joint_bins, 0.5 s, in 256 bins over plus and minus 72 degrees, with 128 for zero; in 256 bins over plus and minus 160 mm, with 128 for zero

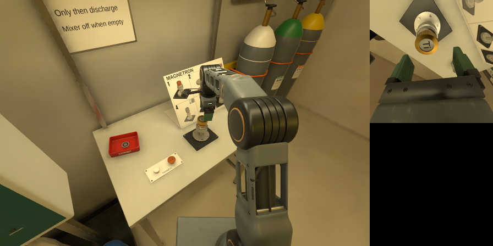R joints -9 28 80 -1 71 93, 568 75 177, 3 -1 -100, 99 10 3, 83. Torso joints 486. Base. Head 1 44. Camera 21 168 637, 71 1 -70, 1 -100 0

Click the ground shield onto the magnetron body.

137 130 127 118 112 22 229 128 128 128 128 128 128
